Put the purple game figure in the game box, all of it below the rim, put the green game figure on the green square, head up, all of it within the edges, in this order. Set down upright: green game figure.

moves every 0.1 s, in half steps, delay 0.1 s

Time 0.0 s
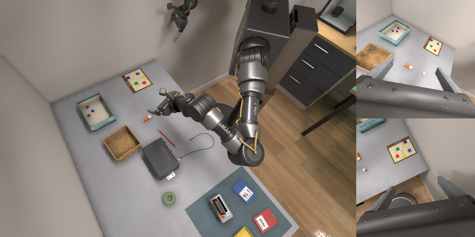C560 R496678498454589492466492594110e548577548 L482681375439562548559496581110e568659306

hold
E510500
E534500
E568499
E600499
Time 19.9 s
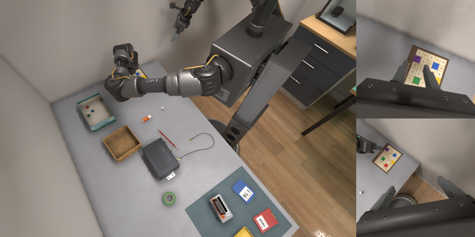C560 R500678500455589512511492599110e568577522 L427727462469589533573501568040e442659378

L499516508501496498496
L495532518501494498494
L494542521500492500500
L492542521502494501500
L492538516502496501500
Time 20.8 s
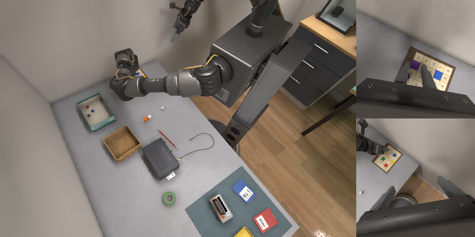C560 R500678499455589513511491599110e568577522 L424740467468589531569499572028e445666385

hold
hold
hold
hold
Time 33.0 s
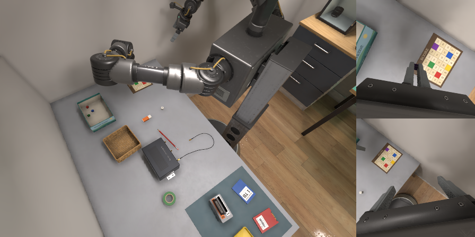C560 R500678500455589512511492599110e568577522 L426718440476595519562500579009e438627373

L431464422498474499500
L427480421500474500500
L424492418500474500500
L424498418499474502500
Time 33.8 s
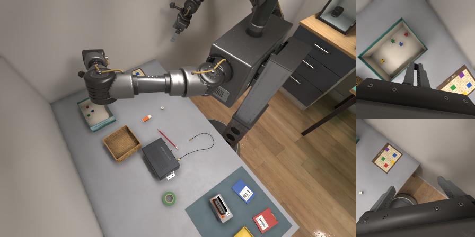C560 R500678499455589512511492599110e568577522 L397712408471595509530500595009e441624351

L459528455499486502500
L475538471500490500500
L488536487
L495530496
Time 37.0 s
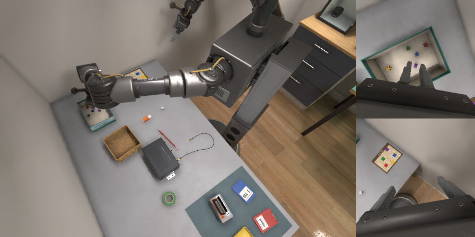C560 R500677499455589513511492599110e568577522 L386726397470595501502500600021e440632351

L474500484498460499500
L476500484497460501500
L478500485497458501500
L478498485499460504500
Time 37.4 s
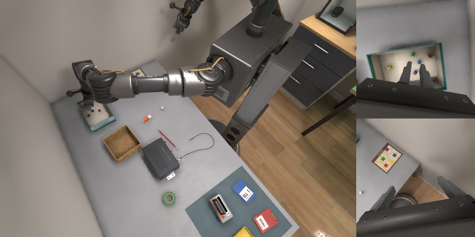C560 R500678499455589513511491599110e568577522 L381725394471595491474501597021e439633358

L478500485499462504500
L480500486499466504500
L485500490499472504503
L488498493499480504500
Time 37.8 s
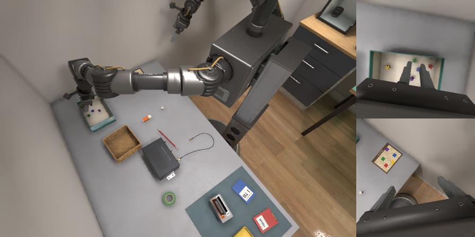C560 R500678499455589513511491599110e568577522 L377725391472595483450500587021e438635365

L491498495499486504500
L497500497499492502500
hold
L500500500
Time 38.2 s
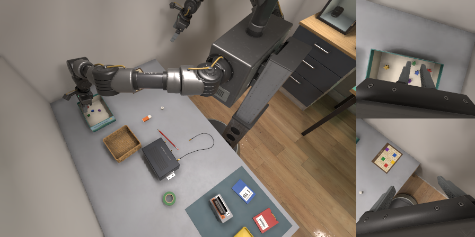C560 R500678500455589512511492599110e568577522 L375725390472594480442500582024e438637368

hold
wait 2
L500518500
L500538500
L501552498
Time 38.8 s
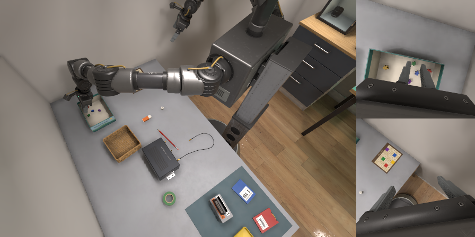C560 R500677499455589512511492599110e568577522 L375728390472594480442500582024e438637369

L498552499
L499546497
L500536500500500500500
L502526501
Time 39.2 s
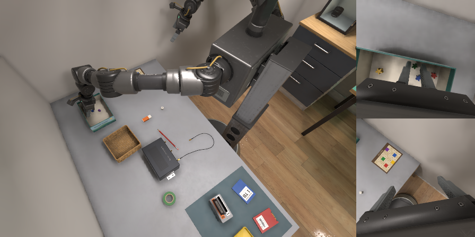C560 R500678500455589512511492599110e568577522 L375738389472594480442500582024e439644372

L502518501
L500508500
hold
hold
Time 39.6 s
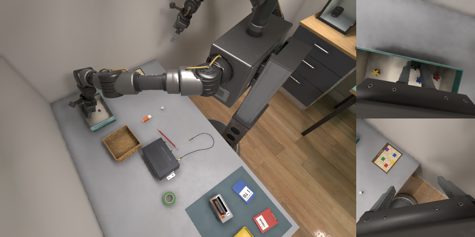C560 R500678500455589512511492599110e568577522 L375741390472594480442500582024e439647373

hold
L500500500500500500497
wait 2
L502500501500500500497
hold
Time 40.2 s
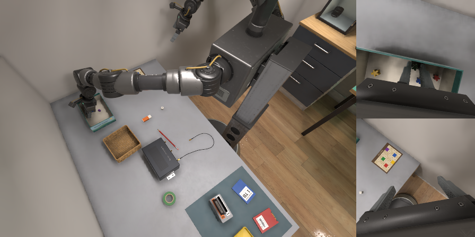C560 R500678500455589512511492599110e568577522 L375741390472594480442500582018e439647374

L500498500500500500497
hold
L500500500500500500497
hold
hold
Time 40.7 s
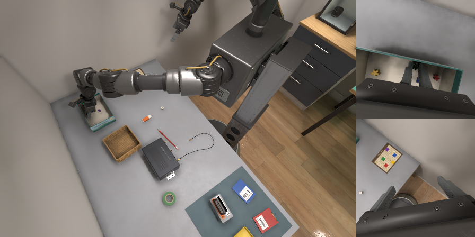C560 R500678500455589512511492599110e568577522 L375741390472594480442500582016e439647374

L507496498500508500500
L520494497500520500500e495476457
L525492497500532500500
L520494497500538500500
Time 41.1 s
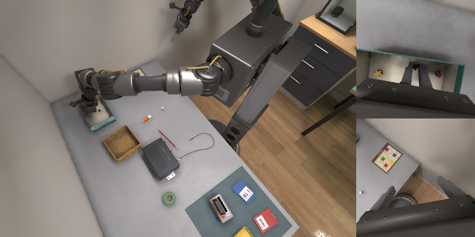C560 R499678500455589512511492599110e568577522 L377741389471594483450500587016e439645370

L513498501500540500500
L508500501500540500500
L506500500500540500500
L504498500500540500500
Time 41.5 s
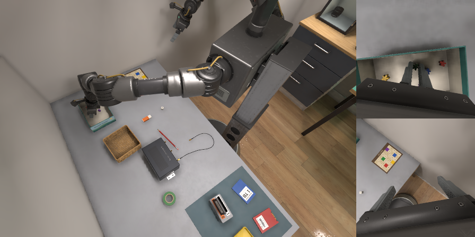C560 R500678500455589512511492599110e568577522 L380740389467594491476501597016e439641360

L506500500500540500500
L507500498502540501500
L507500498503540499500
L506498500501540498500
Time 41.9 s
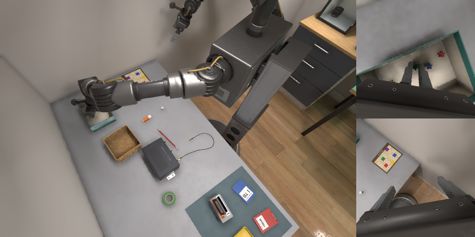C560 R500678500455589512511492599110e568577522 L381740389466594501505501600016e440640352

L506498500500540500500
L506500500500540500500
L504500500500540500500
L502500501502540501500
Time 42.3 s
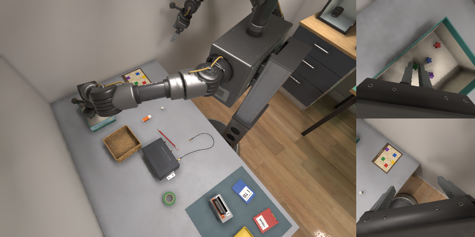C560 R500678500455589512511492599110e568577522 L382740389468594511533501594016e441639347

L503500499502538501500
L502500501500540500500
L499498502500540500500
L500498500500540500500e501510492
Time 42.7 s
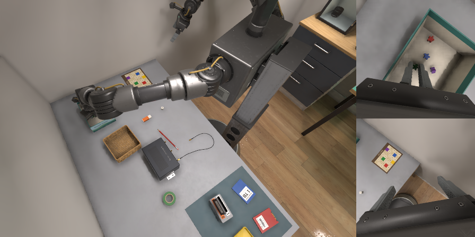C560 R500678499455589512511491599110e568577522 L383740389472594519558501581015e442639344

L500498500500540500500
L502500501500540500500
L500500500502540501500
L502500501500540500500
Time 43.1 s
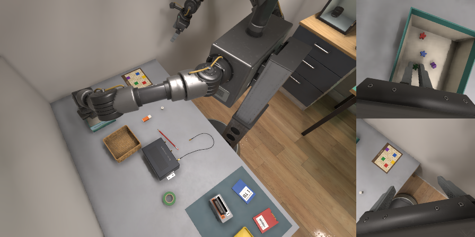C560 R500678499455589512511491599110e568577522 L383740389479594526579501561015e442640343

L502500501500540500500e496510509
L501498503500540500500
L501502498501538498500
L500500500500540500500
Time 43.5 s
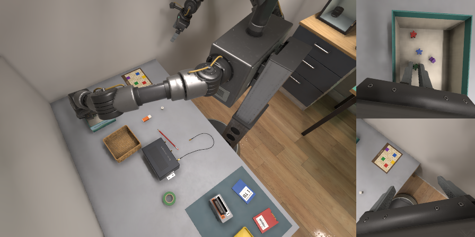C560 R500678499455589512511492599110e568577522 L383740389487594531593501536015e442641345

L500502500500540500500e496510526
L501500503500538500500
L500502500500534500500
L500502500500532500500
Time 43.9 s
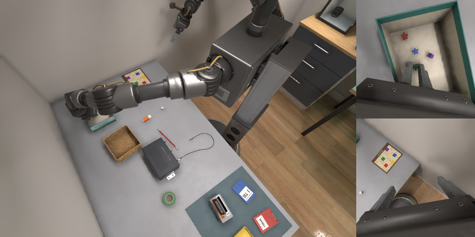C560 R500678499455589512511492599110e568577522 L383741389497594534600500510015e441642350

L501502498500526500500e496516526
L502502501500518500500
L502500501500510500500
hold
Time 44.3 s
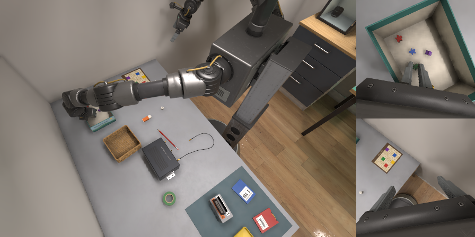C560 R500678500455589512511492599110e568577522 L383741389502594534600500493015e440645355

L500500500500502500510
L500500500
hold
hold
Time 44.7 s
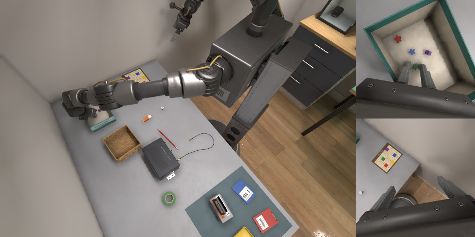C560 R500678499455589512511492599110e568577522 L383741389503594534600500491025e440645356

L500494500495502502500
L500484500485508507500
L502482501476514512500e494476511
L502488501472516513500
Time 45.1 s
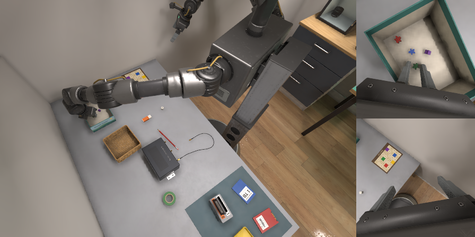C560 R499678499455589513511491599110e568577522 L383739389501596527599503488025e440643357

L502496501468516511500
L500498500468518511500e493488540
L500500500468518511500
L502500501467518509500
